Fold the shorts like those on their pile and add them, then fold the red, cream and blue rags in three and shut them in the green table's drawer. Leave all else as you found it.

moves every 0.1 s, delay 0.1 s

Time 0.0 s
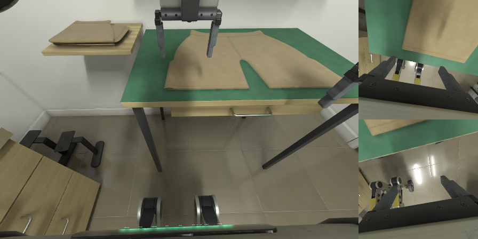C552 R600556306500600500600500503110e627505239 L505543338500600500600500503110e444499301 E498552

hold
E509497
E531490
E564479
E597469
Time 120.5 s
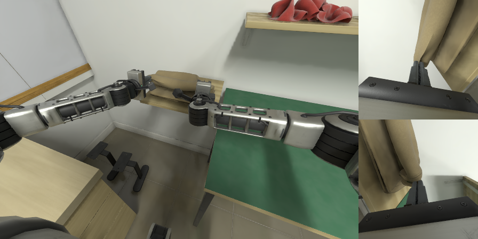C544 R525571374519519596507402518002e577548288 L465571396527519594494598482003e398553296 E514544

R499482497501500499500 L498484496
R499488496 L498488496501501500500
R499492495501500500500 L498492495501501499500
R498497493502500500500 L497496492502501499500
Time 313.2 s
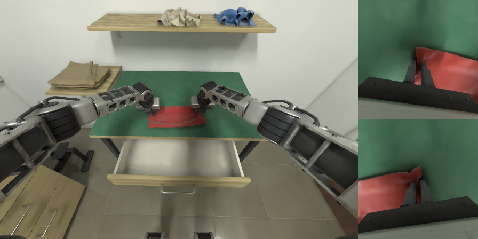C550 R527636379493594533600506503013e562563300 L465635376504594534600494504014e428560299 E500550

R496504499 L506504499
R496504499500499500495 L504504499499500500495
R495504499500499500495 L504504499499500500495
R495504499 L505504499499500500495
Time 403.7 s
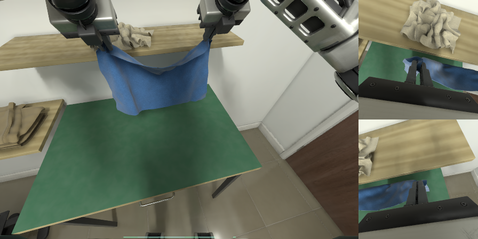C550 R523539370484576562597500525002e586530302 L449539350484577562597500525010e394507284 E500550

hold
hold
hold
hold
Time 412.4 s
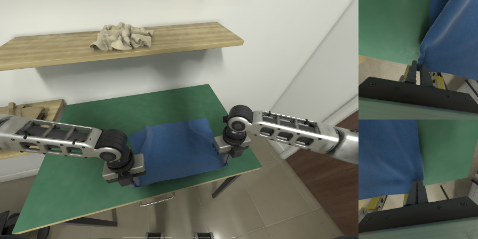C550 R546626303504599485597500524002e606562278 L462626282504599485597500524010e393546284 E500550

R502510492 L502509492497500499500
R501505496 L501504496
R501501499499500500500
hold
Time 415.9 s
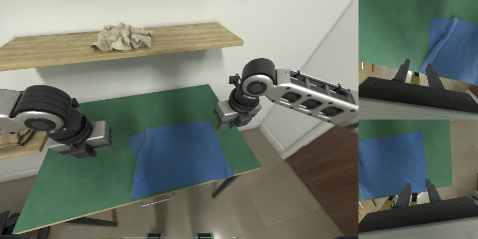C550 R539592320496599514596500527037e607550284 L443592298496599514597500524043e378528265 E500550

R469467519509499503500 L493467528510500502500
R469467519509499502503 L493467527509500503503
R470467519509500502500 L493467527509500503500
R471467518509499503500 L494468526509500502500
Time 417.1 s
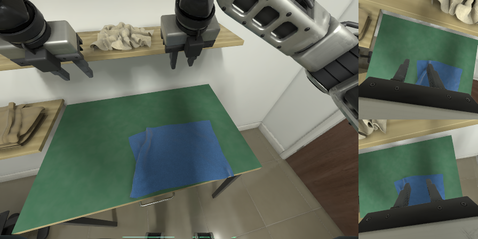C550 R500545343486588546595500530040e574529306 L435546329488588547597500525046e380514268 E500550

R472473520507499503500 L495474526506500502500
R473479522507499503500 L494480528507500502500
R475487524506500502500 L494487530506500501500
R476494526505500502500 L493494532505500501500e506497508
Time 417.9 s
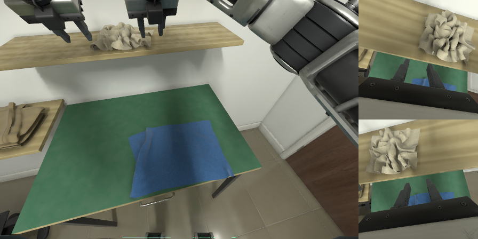C550 R479534364481580557595501531040e552519308 L430534356485580558597500525046e387510276 E500550

R487503525502500501500 L494503531
R491503517 L496503521
R496502509 L498501511
hold
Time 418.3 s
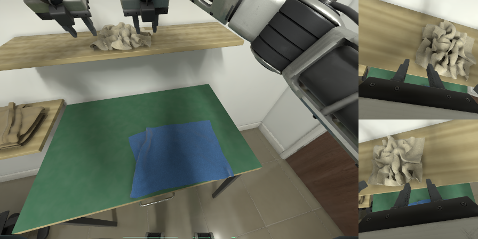C550 R474535374480579558595501531040e542518306 L427536368485579559597500525046e391510281 E500550

hold
hold
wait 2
L500501500
hold
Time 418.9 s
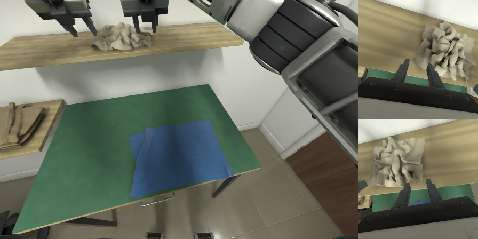C550 R474535374480579558595501531040e542518306 L427536369485579559597500525046e391510282 E500550

hold
hold
R500501503500500501500 L500502500
R500503506499502502497 L499504502501500500497
R499507510499504504500 L498508504501501499500
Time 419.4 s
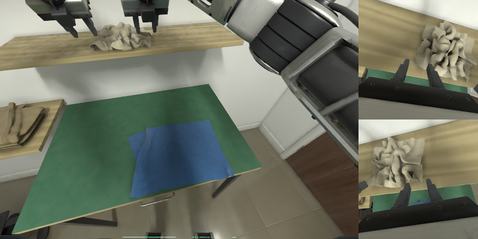C550 R474536375479579558595502531040e542518306 L427536369485579559597500525046e391511282 E500550

R498510512499504505500 L497511505501501498500
R498513512499503504500 L498512505501500498500
R498513510499502502500 L499513505
R498510507 L499511504
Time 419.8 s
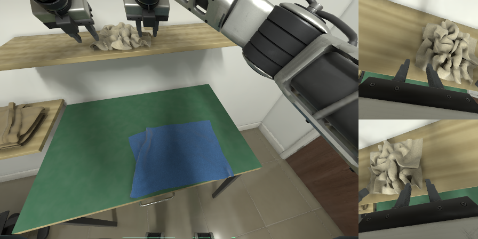C550 R473540380478579558596508525037e540520306 L426541371487579560597497524043e390513282 E500550

R499507505 L499507502
R499504502 L500504501
R500502500500500501500
R500500500 L500500500
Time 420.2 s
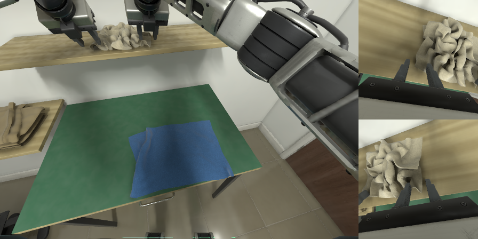C550 R473543381478579558596509525037e538521306 L426544372487579560597497524043e390514282 E500550

hold
hold
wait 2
R500501500 L500501500
R500503500 L500503500
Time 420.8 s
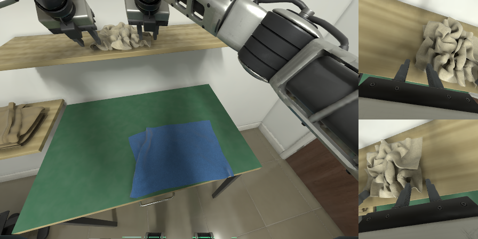C550 R473543381477578558596509525037e538522306 L426544372487579560597497524043e390514282 E500550

R500505500 L500504500
R500505500 L500504500
R500505500 L500504500
R500504500 L500505500
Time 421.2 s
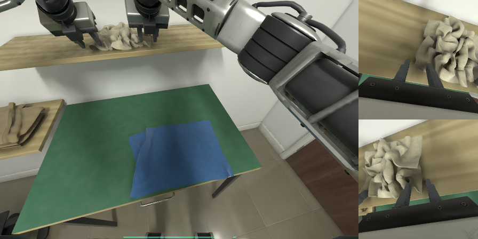C550 R473545381477578558596509525037e539523306 L426545372487579561597497524043e390515282 E500550

R500505500 L500505500
R500505500 L500504500
R500504500 L500503500
hold
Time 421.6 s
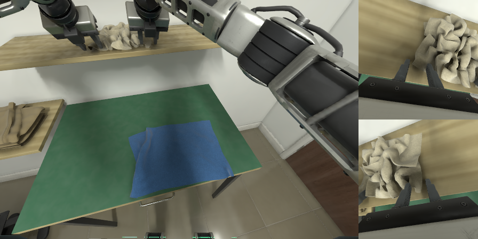C550 R473547381477578558596509525037e539524306 L426547372487579561597497524043e390516282 E500550

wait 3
R500501500 L500501500
R500502500 L500502500
R500503500 L500503500
R500503500 L500503500
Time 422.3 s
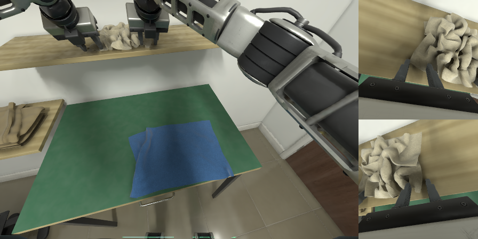C550 R473547381477578558596509525037e539524306 L426547372487578561597497524043e390516282 E500550

R500503500500500500496 L500504500500500500493
R500504500
R498505500 L500504501
hold
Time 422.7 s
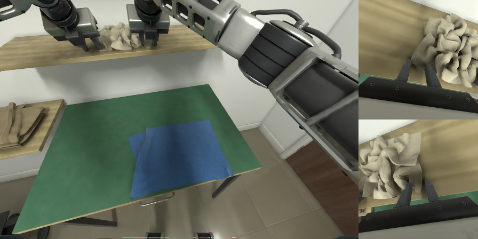C550 R473548381477578558596509525034e539525307 L426548372487578561597497525036e389516282 E500550

R498504500499500500496 L500503501499501500496
hold
L500504500499500500500
hold
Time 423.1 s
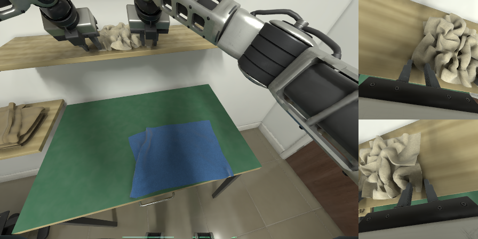C550 R473548382478578559596508525031e539525307 L426548372488578561597496524032e389516282 E500550

R496504499499500500494 L500504501499500500495
L500504501
hold
hold
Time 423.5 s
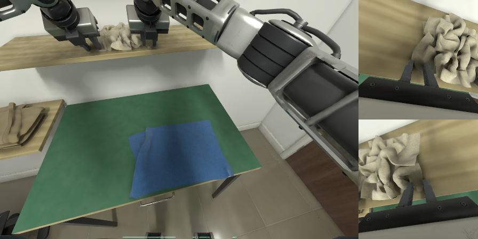C550 R473548382479578559597508524026e539525307 L426548372488578561597496524027e389516282 E500550

R495503499499499501495 L500504501499500501495
hold
R495503500499499501497
hold
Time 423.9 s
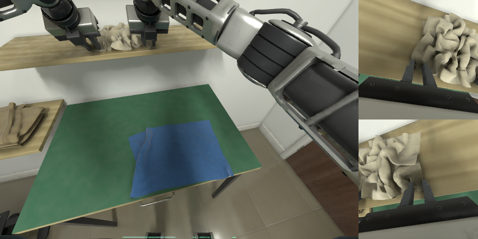C550 R473548381479578559597508524022e539525307 L427547372488578561597497524022e390516282 E500550

R496503500499500501495 L499504501499500500495
hold
R496504500
L499505501
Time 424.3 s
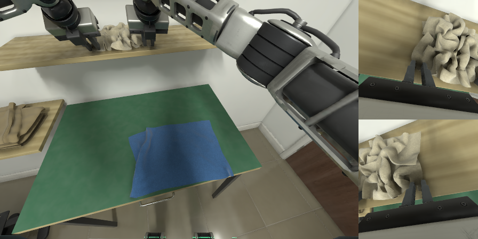C550 R473548381479578558597508524016e538525306 L427547372488578561597496524017e390516282 E500550

R496504500499499501495 L499505501499500500494
R496503500
L499505500
hold
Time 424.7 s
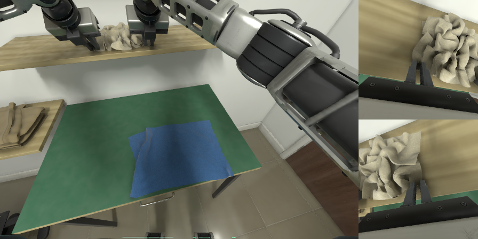C550 R473548381479578558597508524012e538525306 L427547372488578561597496524011e390516282 E500550

R496504500500499501494 L499504501499500501495
R496503500500499501494 L499505501499500501495
hold
R497504500499500500500
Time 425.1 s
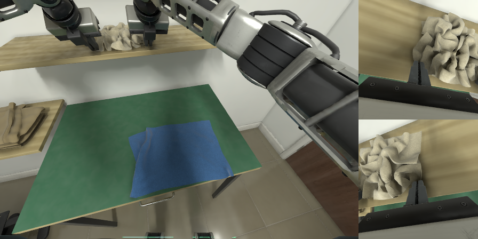C550 R472548381478578558596509525003e539525307 L427547372487578562597497524004e390516283 E500550

hold
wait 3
R497503501
hold
R497504501 L498504501
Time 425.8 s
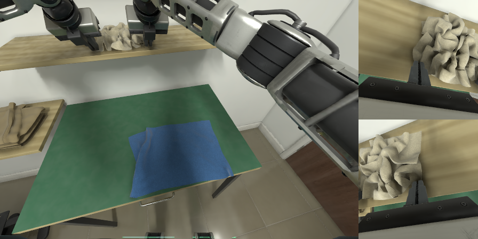C550 R472548381478578558597509525003e538525307 L427547372487578562597497524004e390516283 E500550

hold
L498505501
hold
hold
hold
hold
hold
hold
hold
hold
hold
L498506501
hold
L498505501
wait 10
L498506501
hold
L498505501
hold
hold
hold
hold
hold
hold
hold
hold
L498506501
hold
L498505501
hold
hold
hold
hold
hold
R497501501 L498503501498499499500
R497499501 L498502500497499499500
R498499501499500500495 L498501500
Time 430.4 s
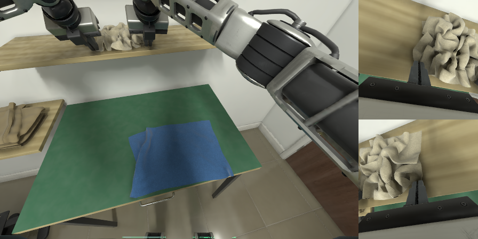C550 R472548381478579558597509525003e538525306 L427547372488579561597496525003e390516283 E500550

R500499500 L499501500
hold
hold
hold
hold
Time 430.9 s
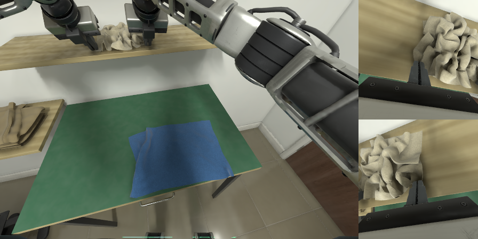C550 R472547381478579557597509525002e538524306 L427547372488579559597497525003e390516283 E500550

hold
hold
hold
L500500500
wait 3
L500500500500500500506
hold
hold
L500500500500500500497
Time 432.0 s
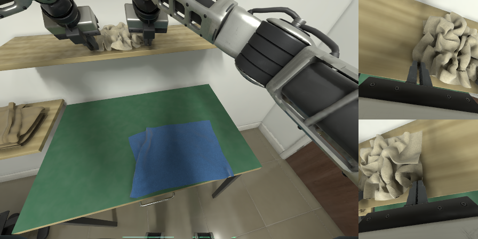C550 R472547381478579557597509525002e538524306 L427547372488579559597497525008e390516283 E500550

hold
L500500500500500500506
hold
hold
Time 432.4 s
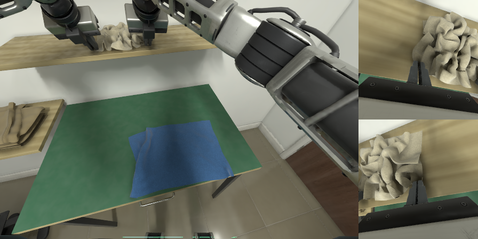C550 R472547381478579557597509525002e538524306 L427547372488579559597497525006e390516283 E500550

L500501500500500500495
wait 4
L500500500
hold
hold
R500495499501500500500 L500496499
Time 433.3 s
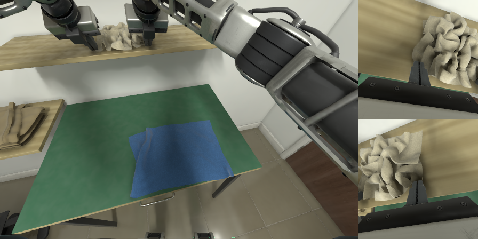C550 R472548381478579557597509525002e538524306 L427547372488579559597497525002e390516283 E500550

R501489497502500499500 L499490496501500501500
R503481494504500498500 L498481493503500502500
R505476492505500497500 L498475490504500503500
R506472490505500496500 L497472487504500503500
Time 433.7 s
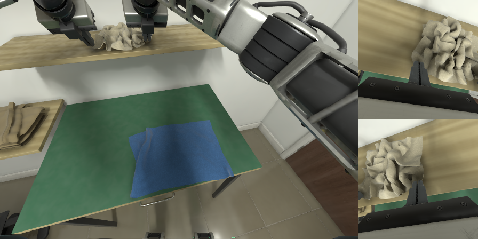C550 R473542379480577561597506525002e539523306 L426542370486578562597498525002e390515282 E500550

R505471488505500496500 L497471485504500503500
R505471487505500498500 L496471483504500502500
R505472486505501500500 L496473482504500501500
R505473484504500501500 L497474481504500501500e493490486
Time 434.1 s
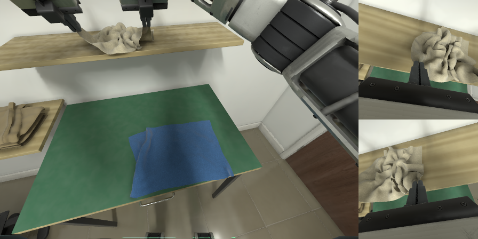C550 R475530374483573566597500525002e543518306 L425530363483573566597500524002e387512278 E500550

R505474482504500501500 L496474479504500501500e493491486
R506476481504500501500 L496474477504499501500
R506476481504500501500e513488499 L496476477504500501500
R506477480504500501500 L495477476504500501500
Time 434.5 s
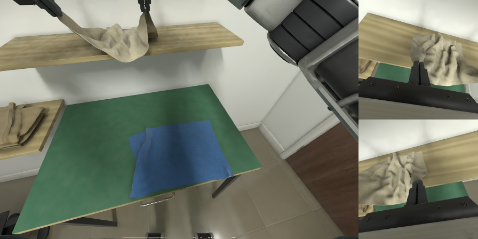C550 R477519367481568571597500525002e548514307 L424519354482568571597500525002e384509272 E500550

R507477479504500501500 L495477475504500501500
R506478478504500501500 L495477475504500501500
R506478478504500501500 L495478475504500501500
R506479477503500501500 L495479473503499501500
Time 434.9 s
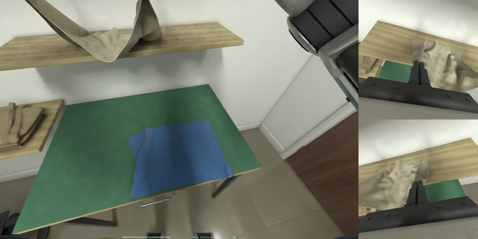C550 R480509358480563575597500525002e553510306 L422509343481564575597500524002e381508265 E500550

R506479475503500500500 L495479471503499501500
R507478471503500500500 L495478468502500501500
R508478469 L494478466502500501500
R508481471502500501500e508481493 L494480468502500501500e495496484
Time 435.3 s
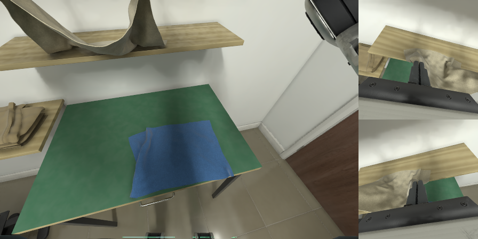C550 R483500346480559578597500525002e555506305 L419500330480560577597500525002e378508260 E500550

R506485476e510477491 L494485473502500501500
R503493485e508483493 L492493482500500500500
R501501495499500499500e504491496 L489501492
R498513504497500499500e503498499 L487512502497500499500
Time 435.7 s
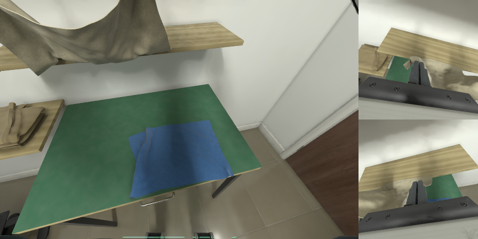C550 R485495338479558579597500525002e559498302 L416495320480559579597500525002e376507254 E500550

R496523509496500499500e501505502 L487523507496500499500
R494531513496500499500 L487532511496500499500
R493536516495500499500 L487536513496500499500
R493537516495500499500 L487537514495500499500
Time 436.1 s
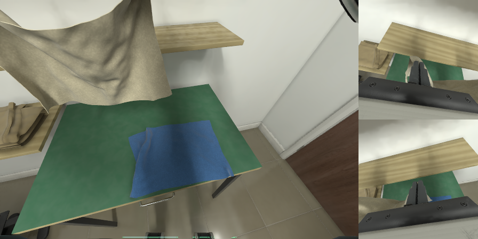C550 R483505341481563575597500525002e559500303 L411505323481563575597500525002e374513250 E500550

R494537515496500499500 L488537514495500499500
R495534514496500499500 L490534513496500499500
R495532513496500499500 L491532512496500499500
R495531513496500499500 L491531511496500499500
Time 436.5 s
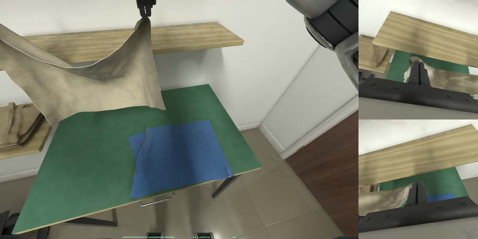C550 R481520348482568571597500525002e558508306 L406520329482568571597500525002e372519247 E500550

R496531513496500499500 L491531511496500499500
R496530513495500499500e498511502 L492530511495500499500
R496530513495500499500e497512502 L493530512495500499500
R495529512496499499500e493518503 L494529512496500499500
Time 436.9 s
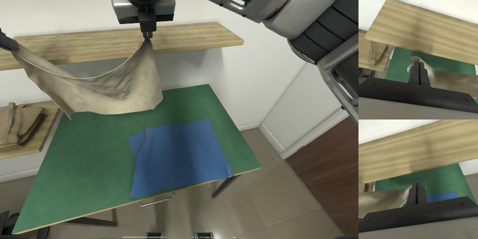C550 R479533354483573566597500524002e556515307 L402533334483573566597500525002e372522245 E500550

R496527510497499499500 L495527510497500499500
R498520508497500499500 L496520507497500499500
R499513505 L498513505
R499506503
